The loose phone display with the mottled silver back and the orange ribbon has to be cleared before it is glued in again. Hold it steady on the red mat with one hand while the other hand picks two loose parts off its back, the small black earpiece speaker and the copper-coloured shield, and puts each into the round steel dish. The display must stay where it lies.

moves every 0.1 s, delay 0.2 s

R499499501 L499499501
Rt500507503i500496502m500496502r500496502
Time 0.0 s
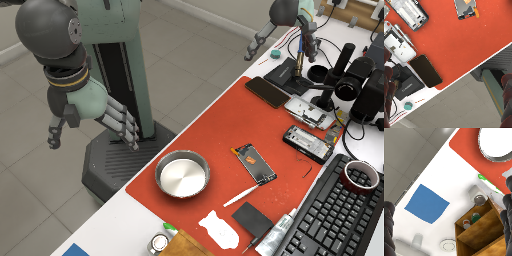C550 R454611336500600501599500512126t500425645i523574647m500574647r477574647e394533386 L554607399500600499401500489126t500576645i523426647m500426647r477426647e545526474

Rt500532510i500481507m500481507r500481507
Rt500566508i500458510m500458510r500458510
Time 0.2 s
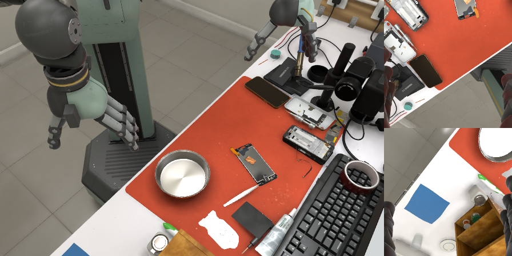C550 R454611336500600501599500512126t500425645i523574647m500574647r477574647e395533386 L554607398500600500401500489126t500576645i523426647m500426647r477426647e545526474

Rt500593493i500446508m500446508r500446508
Rt500593476i500450502m500450502r500450502
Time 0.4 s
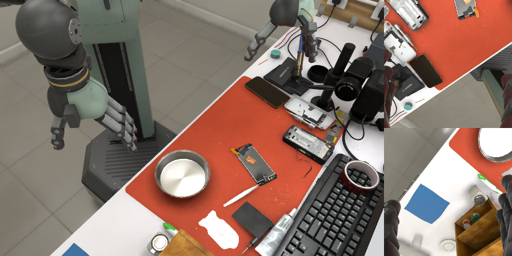C550 R454611336500600501599500512109t500438651i523565651m500565651r477565651e395533386 L554607398500600500401500489126t500576645i523426647m500426647r477426647e545526474

Ri500468499m500468499r500468499
Rt500532483i500490499m500490499r500490499
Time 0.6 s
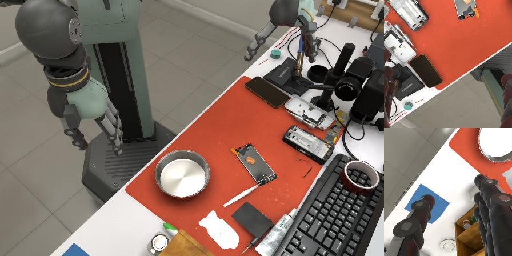C550 R454611336500600501599500512026t500489654i523533657m500533657r477533657e395533386 L554607398500600500401500489126t500576645i523426647m500426647r477426647e545526474

Rt500513492i500498499m500487498r500498499
Rt500505495i500496492m500476490r500496492
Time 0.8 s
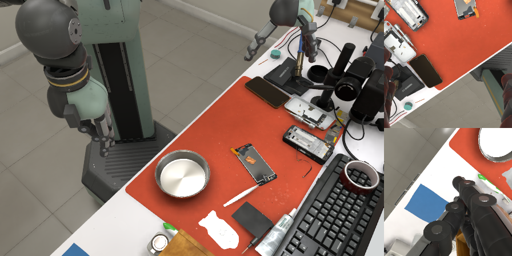C550 R454611336500600501599500512000t500518644i523512656m500529658r477512656e395533386 L554607398500600500401500489126t500576645i523426647m500426647r477426647e545526474

Rt500492500i500493475m500474474r500493475
Rt500487499i500498458m500482457r500498458
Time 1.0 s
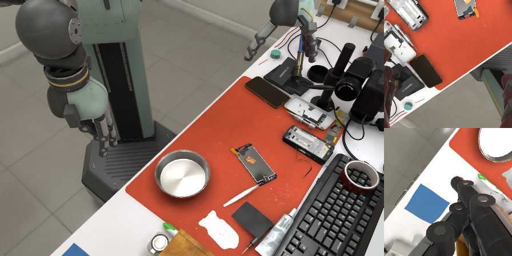C550 R454611336500600501599500512000t500519644i523512656m500530658r477512656e395533386 L554607398500600500401500489126t500576645i523426647m500426647r477426647e545526474

Rt500482500i500505463m500487459r500505463
Ri500509476m500487468r500509476
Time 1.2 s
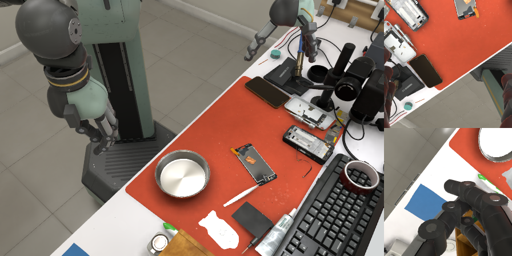C550 R454611336500600501599500512000t500517641i523502633m500527646r477502633e395533386 L554607398500600500401500489126t500576645i523426647m500426647r477426647e545526474

Rt500490500m500494480
Rt500494500m500500493
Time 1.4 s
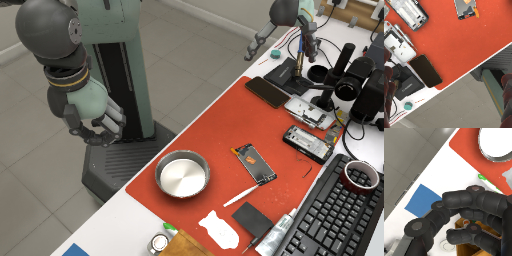C550 R454611336500600501599500512000t500506643i523506614m500515621r477506614e395533386 L554607398500600500401500489126t500576645i523426647m500426647r477426647e545526474

Rt500498499i500502499r500502499
Rt500500499i500501499m500499498r500501499 Li500498499r500498499
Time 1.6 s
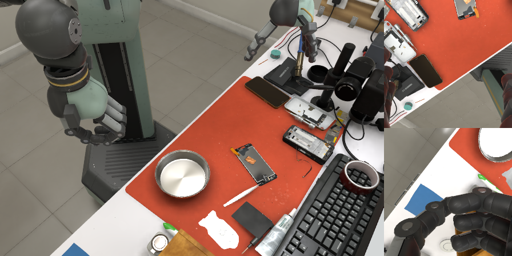C550 R454611336500600501599500512000t500501644i523510609m500513612r477510609e395533386 L554607398500600500401500489126t500576645i523426647m500426647r477426647e545526474

Rt500502499 Li500490495r500490495
Rt500500501 Li500486493r500486493
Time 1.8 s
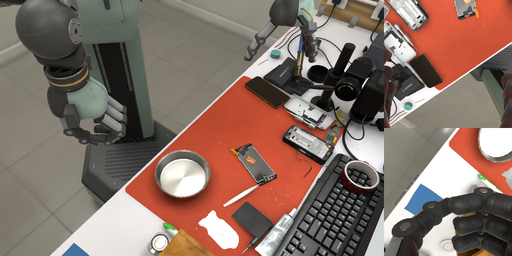C550 R454611336500600501599500512000t500499643i523511609m500513610r477511609e395533386 L554607398500600500401500489126t500576645i523426646m500426647r477426646e545526474

Rt500499502m500499499 Li500480489r500480489
Rt500499502 Li500485491r500485491
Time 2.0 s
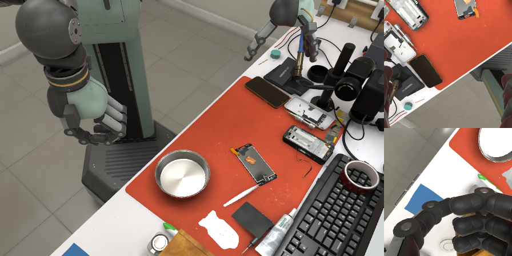C550 R454611336500600501599500512000t500500643i523511608m500513609r477511608e395533386 L554607398500600500401500489126t500576645i523421644m500426647r477421644e545526474

Rm500499499 Li500487491r500487491
Rt500501501 Li500490492r500490492
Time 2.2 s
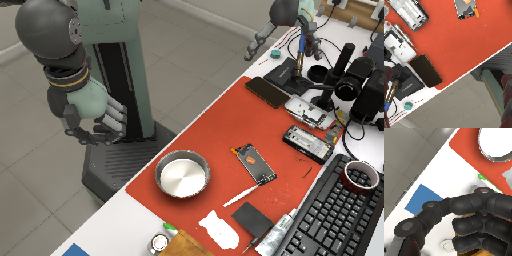C550 R454611336500600501599500512000t500499644i523511608m500512609r477511608e395533386 L554607398500600500401500489126t500576645i523409638m500426647r477409638e545526474

hold
hold
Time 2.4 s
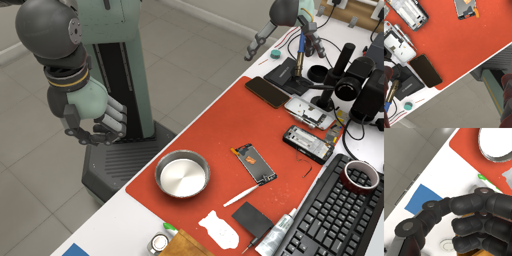C550 R454611336500600501599500512000t500499645i523511608m500512609r477511608e395533386 L554607398500600500401500489126t500576645i523403634m500426647r477403634e545526474

R505502505499503498500 L498502498t500496500m500504500
R515507512499508495500 L498506493t500493500m500507500
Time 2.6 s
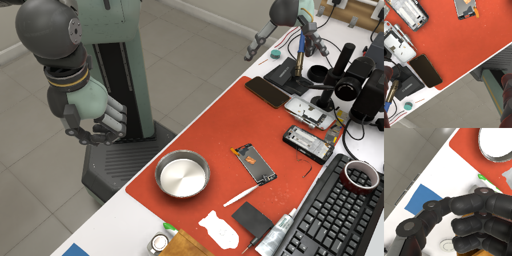C550 R454611336500600501599500512000t500500645i523511608m500512608r477511608e395533386 L554607398500600500401500489126t500576645i523398630m500426647r477398630e545526474

R522511516499512493500 L498510488500499500500t500490500m500510500
R525513517499515491500 L498513485t500489500m500511500
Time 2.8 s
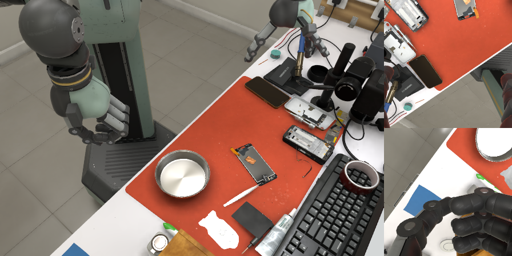C550 R457612338503600500600497506000t500500645i523511608m500512608r477511608e393534385 L554609397500600500401500489125t500572645i523397629m500430647r477397629e545526472

R525512516500515491500 L498514482500498500500t500490500m500511500
R524511517500515490500 L498516480t500492500m500511500
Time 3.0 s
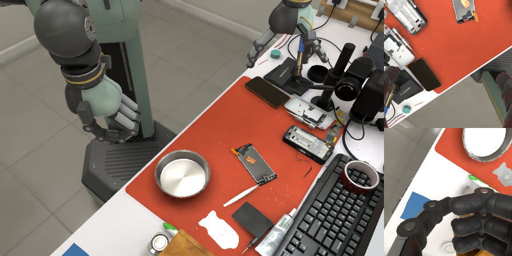C550 R462615341507600499600493499000t500500645i523511608m500512608r477511608e392535383 L553611395500600500401500488115t500568645i523397629m500435647r477397629e546527470

R523510516501515490500 L498517480499498500500t500494500m500511500
R521510515501515490500 L497517479499498500500t500495500m500511500
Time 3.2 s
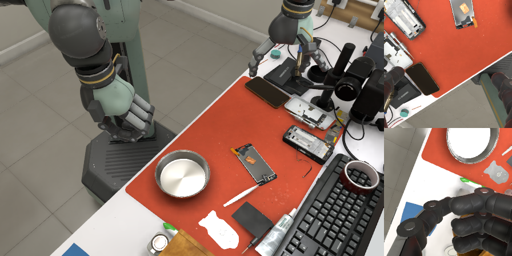C550 R468617344514599497598486487000t500500645i523511608m500512608r477511608e389539380 L553614390500600500401500487103t500562646i523397629m500441647r477397629e547527466

R521511515502515490500 L497518478500498499500t500494499m500511498
R520511515502515490500e496515490 L498519478500498500500t500493499m500511493
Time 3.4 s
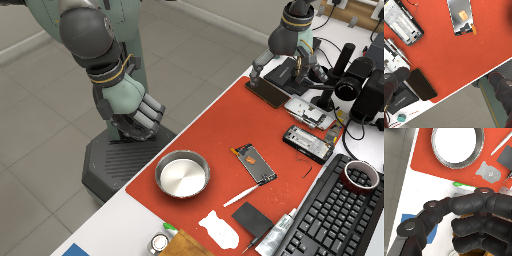C550 R473620347521598496595479476000t500500645i523511608m500512608r477511608e387542377 L553618385500600500401500485093t500559646i523397629m500448647r477397629e548528461

R520510514502515490500 L498518479499498500500t500492499m500511489
R520510515503515490500 L498517479499498500500t500491499m500511486
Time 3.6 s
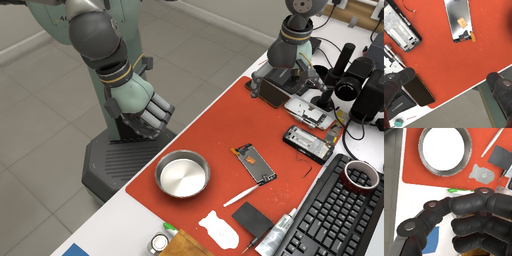C550 R479623351529596494588471462000t500500645i523511608m500512608r477511608e385547373 L553624379500600500401500483080t500554645i523397629m500457645r477397629e549530452

R519509515504514490500 L497517479500498500500t500491497m500510490
R518509514504513490500 L498517479500498500500t500490494m500510494
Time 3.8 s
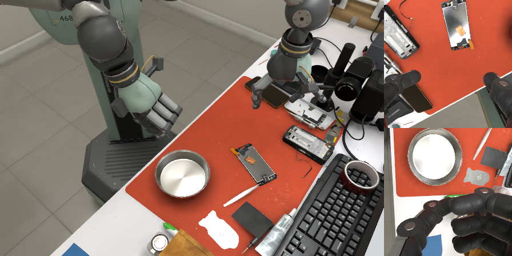C550 R483624353533594493583467454000t500500645i523511608m500512608r477511608e385548373 L552627375500600500402500482071t500551645i523397629m500463639r477397629e549531450

R518509514504514489500 L498518479499498500500t500491491m500510498
R520510515505514489500 L498518479499498500500t500490487m500506499
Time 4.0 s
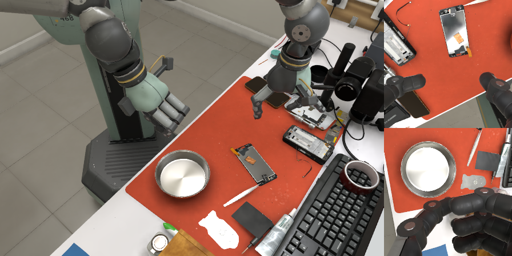C550 R487626356539592492575463445000t500500645i523511608m500512608r477511608e385553371 L552631370500600501402500481059t500546644i523397629m500469632r477397629e549532444

R519510514506513490500 L497515482t500490489m500505500
R519510515506513489500e504520495 L498513484t500491493m500504500
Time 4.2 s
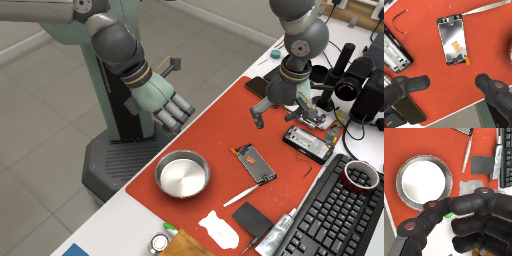C550 R492629359546588490565459436000t500500645i523511608m500512608r477511608e385557369 L552635366500600500402500479047t500539639i523397629m500475631r477397629e549534438

R519510515506513489500e503521495 L498510487499499500500t500492497
R519510516506512489500e506526495 L498509490t500493499
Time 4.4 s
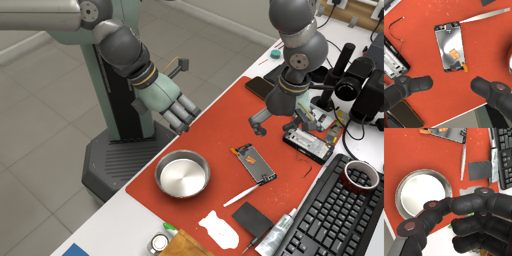C550 R497631362551585490555458428000t500500645i523511608m500512608r477511608e385562367 L552639361500600500402500479038t500533631i523397629m500477631r477397629e548535433

R520510515507512489500e507536494 L498505493t500494500
R520511516507512489500e507542495 Lt500498500
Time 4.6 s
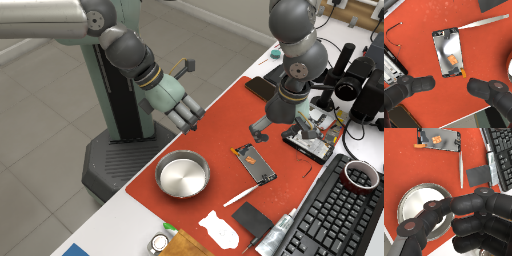C550 R501633365557581488544458421000t500500645i523511608m500512608r477511608e386566366 L551641359500600500403500478032t500529629i523397629m500479631r477397629e547537430

R520512516508512489500e510546497 Lt500495499i500503502m500507497r500503502
R521512517508511489500e509552499 Lt500499500i500501500m500501500r500501500
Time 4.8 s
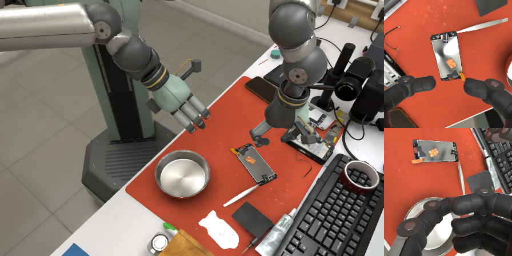C550 R507636369563576487531460414000t500500645i523511608m500512608r477511608e388577365 L551642357500600500402500478028t500525629i523397629m500479631r477397629e547538428

R522512517508511489500e509555503 Li500499500m500501500r500499500
R523513518508510489500e512557509 Lt500499500m500497501
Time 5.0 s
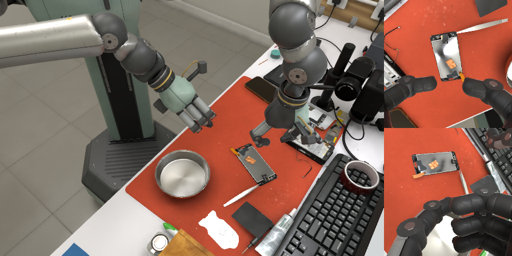C550 R512639372568572486520463409000t500500645i523511608m500512608r477511608e391588365 L551642357500600500402500478023t500524628i523400631m500483629r477400631e547538428

R525513518509510489500e513557514 Lt500498500
R528513518510510488500e514558520 L499499501
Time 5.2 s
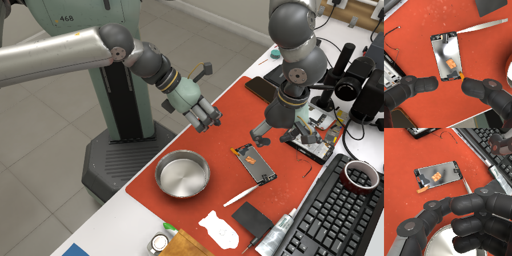C550 R516641375572568485512467406000t500500645i523511608m500512608r477511608e392594365 L551642357500600500402500478024t500524629i523398629m500482630r477398629e547538428

R528511515507507491500e516547522 Lt500499500
R526509510503504495500e519532521
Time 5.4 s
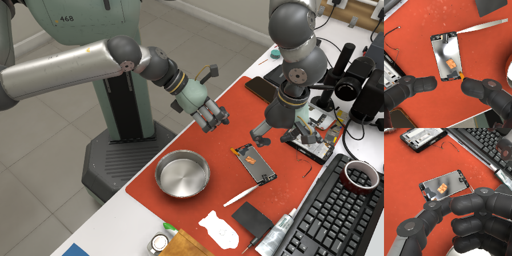C550 R522644379576563484502474404000t500500645i523511608m500512608r477511608e395607368 L551642357500600500402500478025t500523629i523397629m500480630r477397629e547538428

R519504506e515517514
hold
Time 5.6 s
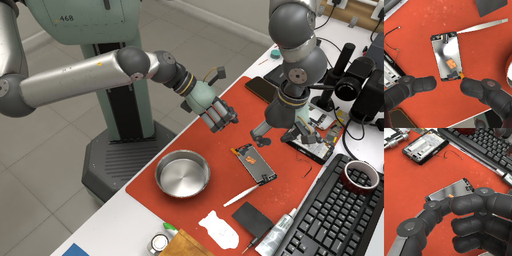C550 R529646381579560484496478402000t500500645i523511608m500512608r477511608e398617373 L551642357500600500402500478025t500522629i523397629m500480630r477397629e547538428

R500499501500500499500
hold
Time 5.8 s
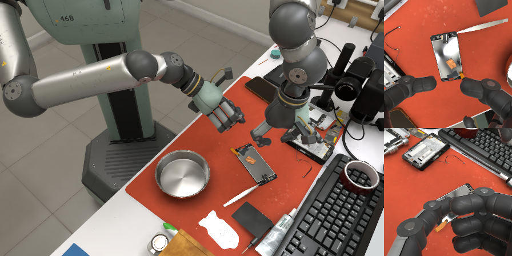C550 R533647382579559483495478402000t500500645i523511608m500512608r477511608e402622376 L551642357500600500402500478025t500522629i523397629m500480630r477397629e547538428

hold
hold
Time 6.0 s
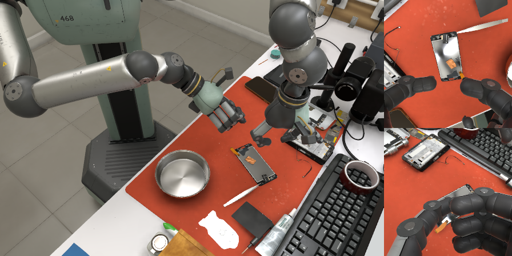C550 R533647382579559483495479402000t500500645i523511608m500512608r477511608e402622377 L551642357500600500402500478025t500522629i523397629m500480630r477397629e547538428

R499498502
L499498502
hold
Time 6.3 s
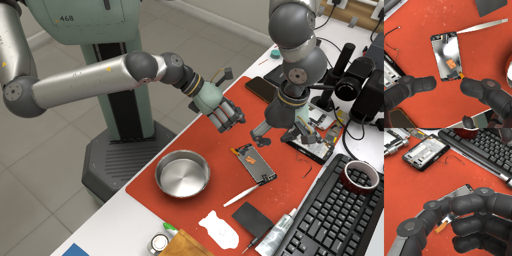C550 R532647382579558483495479402000t500500645i523511608m500512608r477511608e402622377 L551642357500600500402500478025t500522629i523397629m500480630r477397629e547538428

hold
R499498501
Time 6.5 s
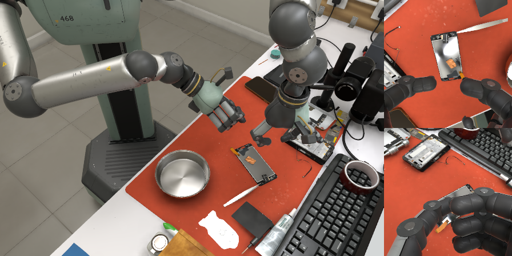C550 R532647382579558483495479402000t500500645i523511608m500512608r477511608e402622377 L551642357500600500402500478025t500522629i523397629m500480630r477397629e547538428

R499501501 L499501501
R499507501e501507500 L499507501e499510497
R498515501e501516500 L499515501e499518497
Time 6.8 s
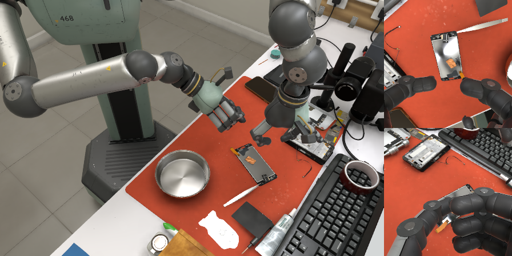C550 R532647382579558483495479402000t500500645i523511608m500512608r477511608e402622377 L551642357500600500403500478025t500522629i523397629m500480630r477397629e547537428

R499521501e500522501 L499521501e500523496
R499525501e500523501 L499524501e501524496
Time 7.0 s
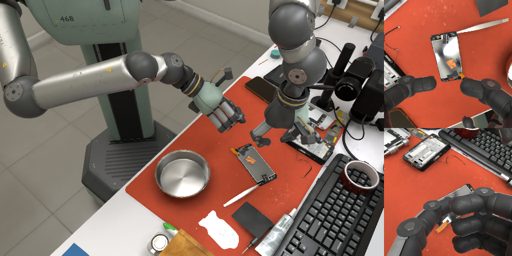C550 R532648382579558483495479402000t500500645i523511608m500512608r477511608e402623377 L551644357500600500402500478025t500522629i523397629m500480630r477397629e547539428

R499524501e500522501 L499523501e500523496
R499520501e501521500 L499519501e499522497
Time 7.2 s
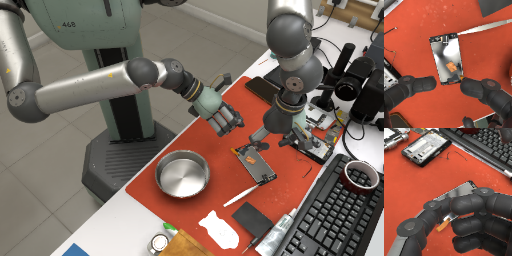C550 R532655382579559483495479402000t500500645i523511608m500512608r477511608e402631377 L551650357500600500402500478025t500522629i523397629m500480630r477397629e547546427

R499518501e501520500 L499517501e499521498
R499520501e501521500 L499519501e500523497
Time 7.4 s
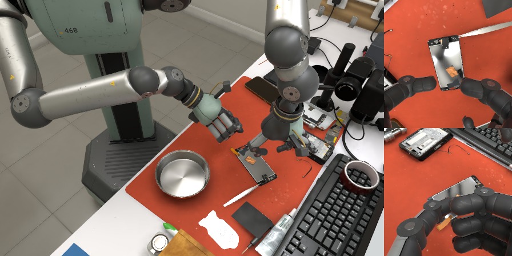C550 R532659382579559483495479402000t500500645i523511608m500512608r477511608e402633377 L551654357500600500403500478025t500522629i523397629m500480630r477397629e548549427

R499519501e501520500 L499519501e500522497
R499518501e501519500 L499518501e499521497
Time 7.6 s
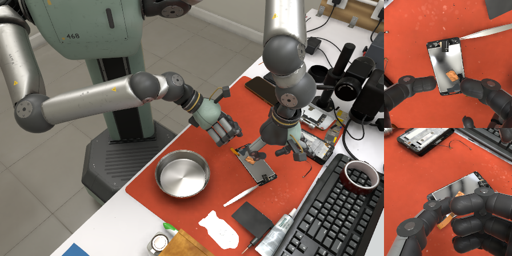C550 R532663382579558483495479402000t500500645i523511608m500512608r477511608e402638377 L551658357500600500403500478025t500522629i523397629m500480630r477397629e547553427

R499513501e502517499 L499513501e498519498
R499506501e502510500 L499506501e498512499
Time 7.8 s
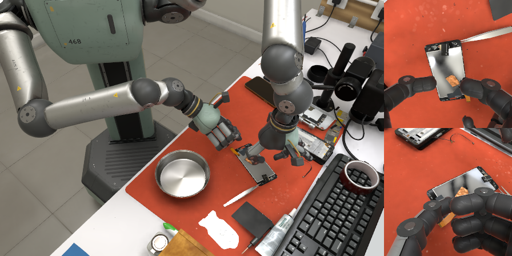C550 R532668382579558483495479402000t500500645i523511608m500512608r477511608e402642377 L551663357500600500402500478025t500522629i523397629m500480630r477397629e548558427

Le499504498
hold
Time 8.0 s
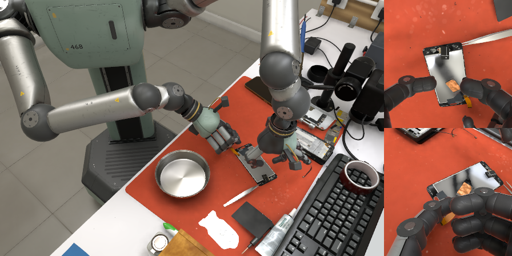C550 R532672382579558483495479402000t500500645i523511608m500512608r477511608e402646377 L551667357500600500402500478025t500522629i523397629m500480630r477397629e547562428

hold
hold
